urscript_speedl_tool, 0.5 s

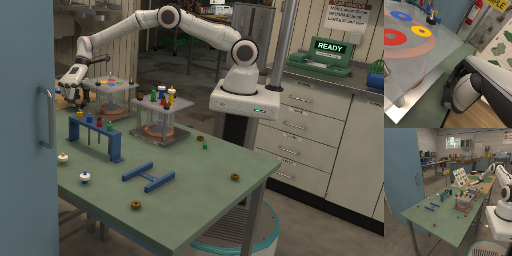R -434 609 1625, 15 99 -6, -38 0 -93, 4, tips 24 46 154, 26 82 156, 9 61 94, -14 58 84, -30 58 76. Base. Camera 611, 4 37 93, 99 -11 0

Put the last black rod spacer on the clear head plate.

speedl(in_tool([0.023, -0.001, -0.141, 0.00, 0.00, 0.00]), a=5)
rq_move(255)
set_thumb([0.000, 0.000, 0.000])
set_index([0.000, -0.003, 0.001])
set_middle([0.000, 0.004, -0.009])
set_ring([0.000, 0.004, -0.006])
set_little([-0.001, 0.002, -0.005])
set_base([0.000, 0.000, 0.000])
